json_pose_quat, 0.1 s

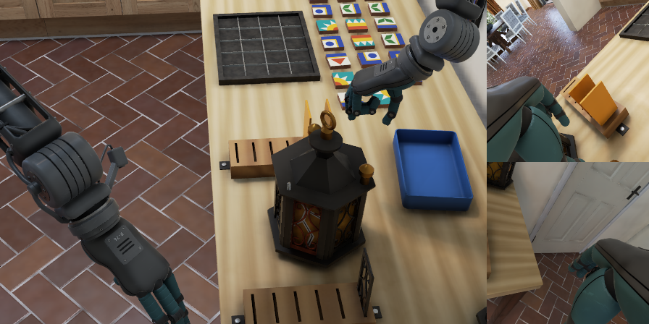R 265 -259 1005, 1 0 -100, 98 17 1, 96, tips 15 -12 123, 21 106 124, 4 106 125, -13 107 122. L 179 290 980, 1 0 -100, 80 60 1, 31, tips 15 -15 124, 15 -78 125, 7 -44 74, -10 -40 66. Base. Camera 733 -499 1752, -55 47 -69, 65 76 0
{"right": {"position": [0.265, -0.259, 1.005], "rotation": [0.002, 0.643, 0.766, 0.004], "gripper": 0.096, "thumb": [0.015, -0.012, 0.123], "index": [0.021, 0.106, 0.124], "middle": [0.004, 0.106, 0.125], "ring": [-0.013, 0.107, 0.122]}, "left": {"position": [0.179, 0.290, 0.980], "rotation": [0.006, 0.448, 0.894, 0.003], "gripper": 0.031, "thumb": [0.015, -0.015, 0.124], "index": [0.015, -0.078, 0.125], "middle": [0.007, -0.044, 0.074], "ring": [-0.010, -0.040, 0.066]}, "base": [0.000, 0.000, 0.000]}

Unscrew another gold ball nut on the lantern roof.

{"right": {"position": [0.265, -0.260, 1.005]}, "left": {"position": [0.171, 0.261, 1.018], "rotation": [0.006, 0.517, 0.856, 0.002], "middle": [0.007, -0.044, 0.075]}}
